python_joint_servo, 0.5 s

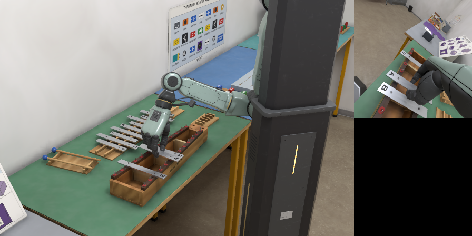R joints -74 -3 114 25 -92 -52, 99 401 99, 8 -7 -99, -66 75 -11, 9, tips 20 36 148, 21 74 150, 8 54 76, -14 52 67. Torso joints 729. Base. Camera -1387 787 994, 86 -26 -44, -28 -96 3
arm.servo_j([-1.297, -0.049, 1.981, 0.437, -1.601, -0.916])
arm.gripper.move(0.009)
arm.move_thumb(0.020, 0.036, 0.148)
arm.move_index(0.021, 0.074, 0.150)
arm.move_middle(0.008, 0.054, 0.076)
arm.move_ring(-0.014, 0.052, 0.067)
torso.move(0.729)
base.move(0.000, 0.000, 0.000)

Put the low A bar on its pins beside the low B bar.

arm.servo_j([-1.295, -0.051, 1.975, 0.438, -1.593, -0.921])
arm.gripper.move(0.000)
arm.move_thumb(0.021, 0.046, 0.146)
arm.move_index(0.022, 0.064, 0.147)
